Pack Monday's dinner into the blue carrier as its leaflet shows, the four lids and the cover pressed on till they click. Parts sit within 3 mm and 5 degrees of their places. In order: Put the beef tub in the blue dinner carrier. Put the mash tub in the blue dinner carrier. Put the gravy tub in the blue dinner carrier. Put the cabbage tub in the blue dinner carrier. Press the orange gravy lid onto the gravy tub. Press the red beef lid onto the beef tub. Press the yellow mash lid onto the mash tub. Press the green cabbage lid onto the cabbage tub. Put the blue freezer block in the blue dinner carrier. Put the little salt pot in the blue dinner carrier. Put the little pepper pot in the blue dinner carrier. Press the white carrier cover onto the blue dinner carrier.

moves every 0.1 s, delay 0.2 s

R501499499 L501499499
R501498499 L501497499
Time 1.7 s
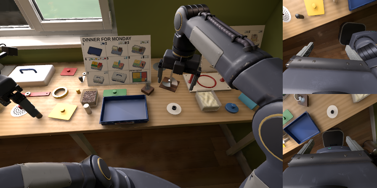C547 R533591347500600500594500466110e554537272 L406587315500600500594500466110e452532251 E520548

R500493499e500494500 L500493499e500494500
R500487499e500487500 L500487498e500487500
R501481499e500480499 L500481498e500481500
R501477498e500479500 L501477498e500479500
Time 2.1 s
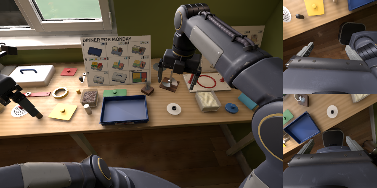C547 R533591348500600500594500466110e554537272 L406586315500600500594500466110e452532252 E520548

R500472498e500478500 L501471499e500478500
R500474499e500478500 L501473499e500478500
R501476499e500478500 L500476499e500478500
R501477499e500478500 L500478499e500478500
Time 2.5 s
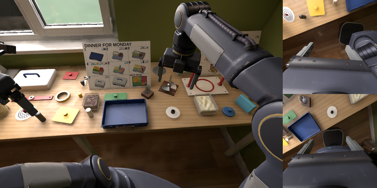C547 R533589348500600500594500466110e554537272 L406585315500600500594500466110e452532252 E520548

R501477499e500478500 L501478499e500478500
R501478498e500479500 L501479498e500479500
R501479498e500479499 L501479498e500479499
R500480499e500479500 L500479499e500479500
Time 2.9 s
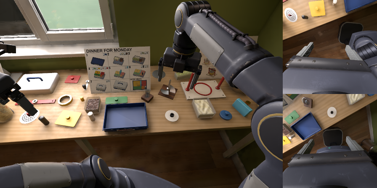C547 R533589348500600500594500466110e554537272 L406585315500600500594500466110e452532252 E520548

R500480499e500479500 L501479499e500479500
R501478499e500479500 L501478499e500479500
R501478498e500479500 L501478498e500480500
R500478498e500479500 L500478499e500479500
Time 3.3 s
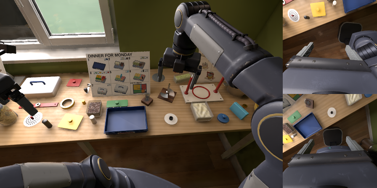C547 R533589348500600500594500466110e554537272 L406585315500600500594500466110e452532251 E520548

R500480499e500479500 L500480499e500479500
R501480499e500478500 L501481499e500479500
R501484499e501479499 L501484498e501479499
R501489498e501484499 L501488498e501484499
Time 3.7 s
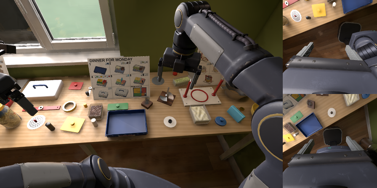C547 R533590348500600500594500466110e554537272 L406586315500600500594500466110e452532252 E520548

hold
hold
hold
hold
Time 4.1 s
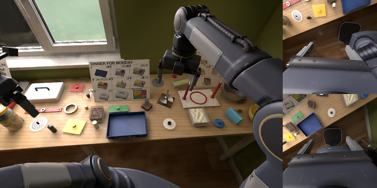C547 R533591347500600500594500466110e554537272 L406587315500600500594500466110e452532251 E520548

hold
R510506492 L503511508500498500500
R521514484 L506523519500496500500
R531521476 L509534528500495500500
R536525472 L511540533501494500500
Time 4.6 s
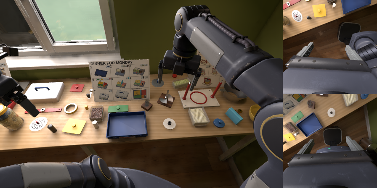C547 R536593346500600500594500466110e557536269 L407590317500600500595500468110e451532254 E520548

R538526471 L511542534501494500500
R538527470 L510543535501494500500
R539527470 L510543536501493500500
R537527471 L511542535501493500500
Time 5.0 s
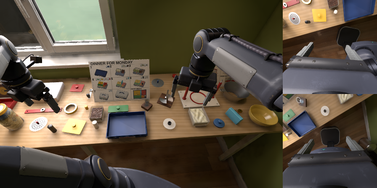C547 R551604335500600500594500466110e567533257 L411607332500600500597500476110e443532265 E520548

R538527470 L511542535500494501500
R538526470 L510542535500494501500
R538527470 L510543536501493500500
R538527471 L510543535501493500500
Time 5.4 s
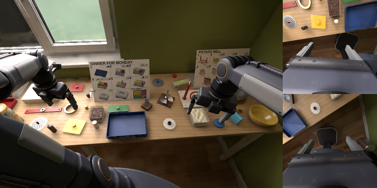C547 R567616322500600500594500466110e575532247 L415626347500600499599500486110e434535282 E520548

R538527470 L511544536501493500500
R539527470 L511543536501494500500
R538527470 L510542536501494500500
R538528470 L510543536501493500500
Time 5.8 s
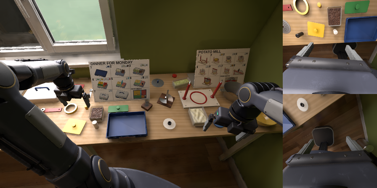C547 R583628311500600500594500466110e580533241 L419645362500600499600500496110e427543301 E520548

R537527471 L508542533501494501500e493530542
R538527470 L508543530501494501500
R537527470 L505539521501496500500
R538528470 L503535511501498500500
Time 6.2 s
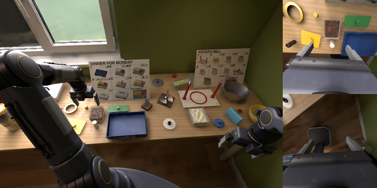C547 R599640298500600500594500466110e583534239 L423664377500600499600500505110e424556320 E520548

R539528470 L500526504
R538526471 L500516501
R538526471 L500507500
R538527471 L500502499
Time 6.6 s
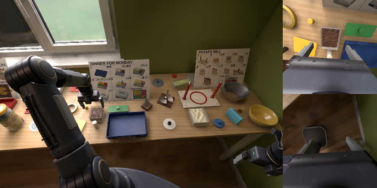C547 R615653286500600500594500466110e587535245 L424677382500600500600500508110e424563327 E520548

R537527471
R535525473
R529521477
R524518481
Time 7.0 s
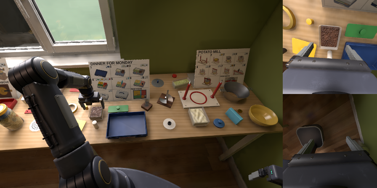C547 R631664274500600500594500466110e596541252 L424679382500600500600500508110e424564327 E520548

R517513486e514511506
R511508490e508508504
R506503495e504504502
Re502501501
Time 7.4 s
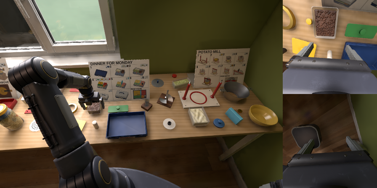C547 R640671268500600500594500466110e603546254 L424679382500600500600500508110e423564327 E520548

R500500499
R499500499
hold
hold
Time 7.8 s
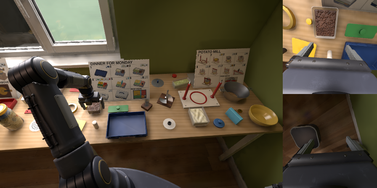C547 R641672267500600500594500466110e603546254 L424679382500600500600500508110e424564327 E520548

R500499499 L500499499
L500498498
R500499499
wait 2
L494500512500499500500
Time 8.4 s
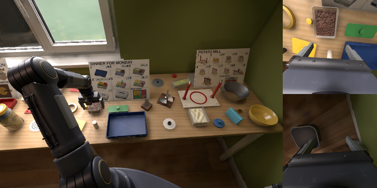C547 R641672267500600500594500466110e603546254 L424678382500600500600500508110e424563327 E520548

L489501524500498500500
R499499499 L486501529500498500500
L487501527500498500500
L489500521
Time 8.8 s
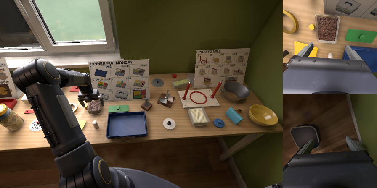C547 R641671267500600500594500466110e603546254 L420679390500600500600500510110e423569331 E520548

L493500513
L497499506
hold
hold
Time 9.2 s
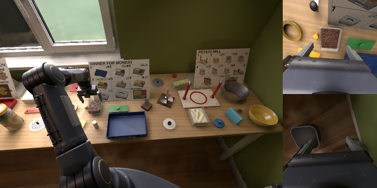C547 R641671267500600500594500466110e603546254 L417679397500600500599500511110e423574334 E520548

L499499499
hold
hold
hold
L500509500
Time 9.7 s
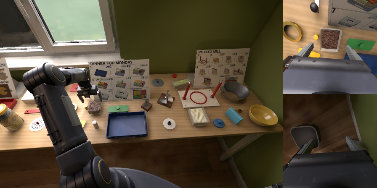C547 R641671267500600500594500466110e603546254 L417679397500600500599500511110e423574334 E520548

L500519500
L499523500
L499519499
L500515499
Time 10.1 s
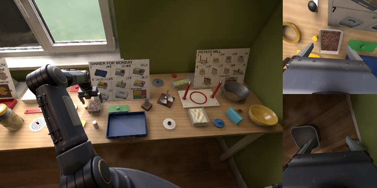C547 R641671267500600500594500466110e603546254 L417686397500600500599500511110e423578336 E520548

L501512499
L501507499
L500502500
hold
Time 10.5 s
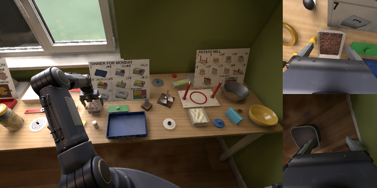C547 R641671267500600500594500466110e603546254 L417691397500600500599500511110e422581338 E520548

L500499499500500500460
L500499499500500500460
L500499499500500500460
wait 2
L500499499501500500460
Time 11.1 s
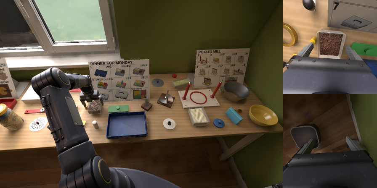C547 R641671267500600500594500466110e603546254 L417691397500600500599500511107e422581338 E520548

L500499499501500500460
L500499499500500500490
L500499499500500500490
L500499499500500500490
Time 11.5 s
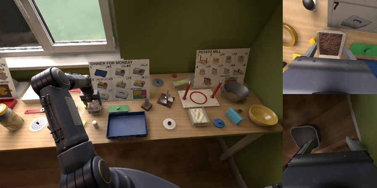C547 R641671267500600500594500466110e603546254 L417691397500600500599500511084e422581338 E520548

hold
hold
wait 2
L500485500
L500470499
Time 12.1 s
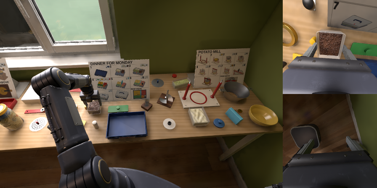C547 R641671267500600500594500466110e603546254 L417691397500600500599500511084e422581338 E520548

L501454499
L505450497
L520458493
L537473487
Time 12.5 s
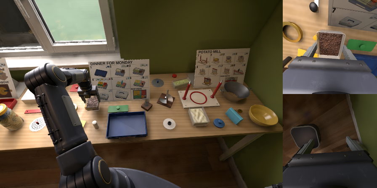C547 R641671267500600500594500466110e603545254 L418675397500600500599500511084e424571333 E520548

L546487483e513481492
L550494482
L552498482500501499500
L552499482
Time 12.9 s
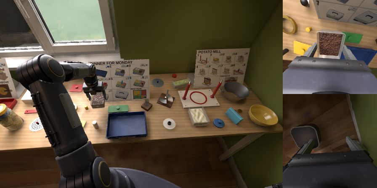C547 R641671267500600500594500466110e603545254 L436668391499600500599501511084e430562329 E520548

L551498482
L553498482500501500500
L551498483
L550499482
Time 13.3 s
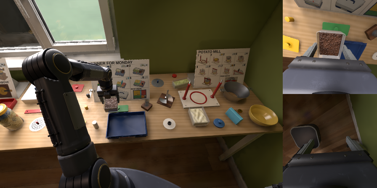C547 R641671267500600500594500466110e603545254 L458668384500600500600500510084e439557329 E520548

L550499482
L552499482500501499500
L549500483
L546503484500501500500
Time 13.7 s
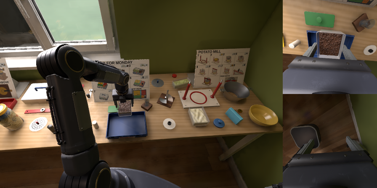C547 R641671267500600500594500466110e603545254 L480668377500600500600500509084e449554329 E520548

L533513488
L519521493e514514514
L506521497e506514513
L501515499e504510509
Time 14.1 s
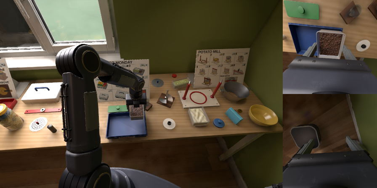C547 R641671267500600500594500466110e602545254 L494673372499600500600501508084e458557333 E520548

L500507499e502505504
Le501502501
hold
hold
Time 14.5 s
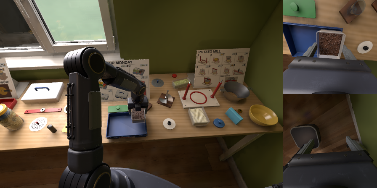C547 R641671267500600500594500466110e602545254 L495677372500600500600500508084e459559335 E520548

hold
hold
L499499500
L498499500
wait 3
L499502498
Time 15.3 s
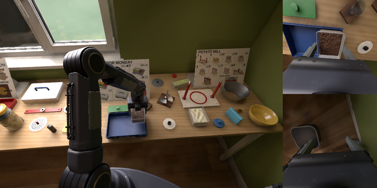C547 R641671267500600500594500466110e602545254 L495677372500600500600500508084e459559335 E520548

L498507497500501500500
L498510497
L498511498
L499512499
L500513500
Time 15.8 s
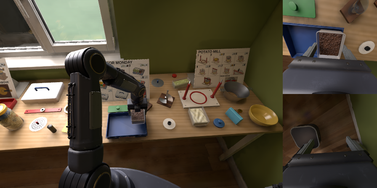C547 R641671267500600500594500466110e602545254 L494681372500600500600500507084e460561337 E520548

L501512500
L500510500
L500508500
L499507500
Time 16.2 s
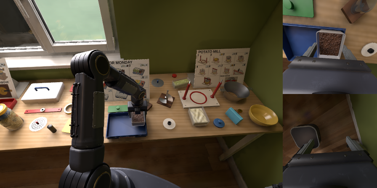C547 R641671267500600500594500466110e602545254 L495686372500600500600500508084e462565339 E520548

L499505499
L499503499
hold
hold
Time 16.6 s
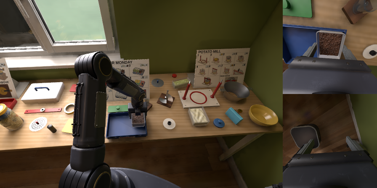C547 R641671267500600500594500466110e602545254 L495690372500600500600500508084e463566341 E520548

hold
L500499498
hold
hold
L500499499500500500511
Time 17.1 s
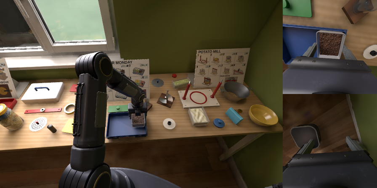C547 R641671267500600500594500466110e602545254 L495690372500600500600500508084e463566341 E520548

hold
hold
hold
hold
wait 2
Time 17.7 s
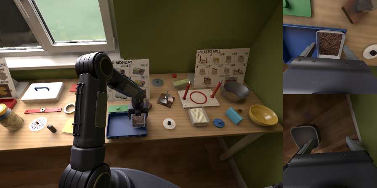C547 R641671267500600500594500466110e602545254 L495690372500600500600500508095e463566341 E520548

hold
E508499
E530495
E563490
E597484
E622480
E632479
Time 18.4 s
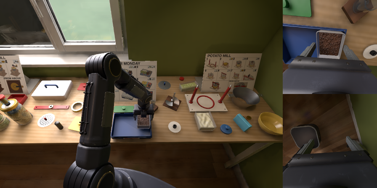C546 R644672245500600500588500452110e604546238 L516690371500600500600500492095e480567345 E529547

E626480
E604483
E569489
hold
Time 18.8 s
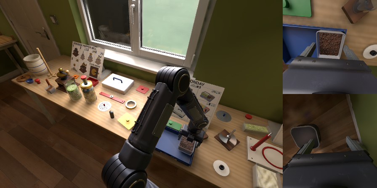C541 R630673169500600500551500414110e592547183 L585692343500600500582500442095e540568339 E560542

hold
hold
hold
hold
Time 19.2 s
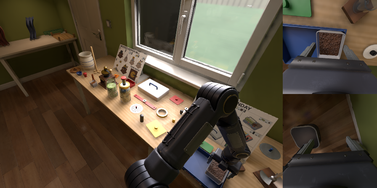C539 R617674147500600500535500406110e582548168 L603692326500600500570500429095e558569330 E570540

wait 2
E490502
E467508
E435517
E402526
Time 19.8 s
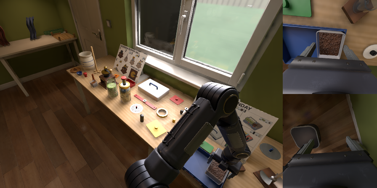C540 R620674151500600500539500408110e585548171 L599692330500600500573500432095e555569333 E568541

E374533
E357537
E353538
E361536
